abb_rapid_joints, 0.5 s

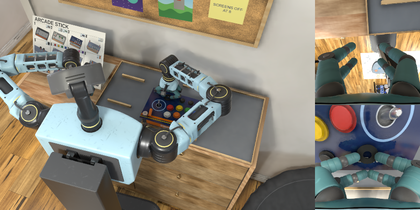R joints 92 38 -103 95 90 -78 -29, 496 -151 67, 1 0 -100, 8 100 0, 23, tips 18 -20 109, 19 19 109, -19 7 108, -19 -6 108. L joints 114 69 -106 138 -80 88 -33, 334 213 160, 0 0 -100, -17 -98 0, 44, tips 18 30 131, 19 -30 132, -19 -30 131, -19 30 131. Torso joints 807. Base. Camera -392 -354 1227, 57 17 -81, 26 -96 -1
T_ROB_R: MoveAbsJ [92.1,38.2,-102.6,95.1,90.0,-78.3,-28.6], vmax, fine, tool0;
T_ROB_R: g_MoveTo 22.9;
T_ROB_R: Set_thumb [18.5,-19.7,109.3];
T_ROB_R: Set_index [18.6,19.5,109.5];
T_ROB_R: Set_middle [-18.6,6.5,107.9];
T_ROB_R: Set_ring [-18.6,-6.4,107.8];
T_ROB_L: MoveAbsJ [113.8,69.0,-106.4,137.6,-80.1,87.8,-32.8], vmax, fine, tool0;
T_ROB_L: g_MoveTo 44.5;
T_ROB_L: Set_thumb [18.5,30.3,131.2];
T_ROB_L: Set_index [18.6,-30.4,131.5];
T_ROB_L: Set_middle [-18.6,-30.2,131.3];
T_ROB_L: Set_ring [-18.6,30.3,130.8];
Set_torso [807.3];
Set_base [0.0,0.0,0.0];

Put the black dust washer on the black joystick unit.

T_ROB_R: MoveAbsJ [91.8,38.3,-102.7,95.1,89.6,-77.9,-28.6], vmax, fine, tool0;
T_ROB_R: g_MoveTo 31.2;
T_ROB_R: Set_thumb [18.5,-24.2,109.4];
T_ROB_R: Set_index [18.6,24.5,109.5];
T_ROB_R: Set_middle [-18.6,10.8,108.1];
T_ROB_R: Set_ring [-18.6,-10.6,108.1];
T_ROB_L: g_MoveTo 44.9;
T_ROB_L: Set_thumb [18.5,30.5,131.2];
T_ROB_L: Set_index [18.6,-30.7,131.5];
T_ROB_L: Set_middle [-18.6,-30.5,131.3];
T_ROB_L: Set_ring [-18.6,30.6,130.9];
